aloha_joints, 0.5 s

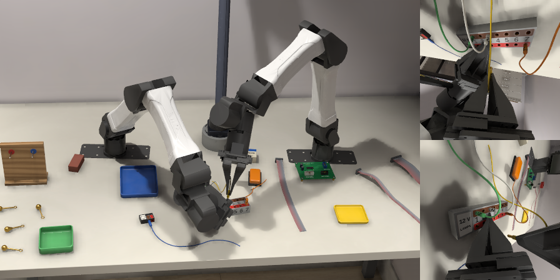R joints 29 44 78 66 41 -9, 328 -11 31, -44 61 -65, -37 54 76, 0. L joints 51 7 109 30 112 38, 346 12 89, 62 -16 -77, 14 99 -9, 5. Camera 1728 -114 1160, -83 4 -55, 2 100 5
[0.888, 0.128, 1.910, 0.519, 1.961, 0.660, 0.07, 0.505, 0.771, 1.360, 1.144, 0.721, -0.160, 0.00]

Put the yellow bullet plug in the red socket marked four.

[0.889, 0.202, 1.840, 0.609, 1.929, 0.657, 0.00, 0.505, 0.772, 1.359, 1.146, 0.720, -0.160, 0.00]
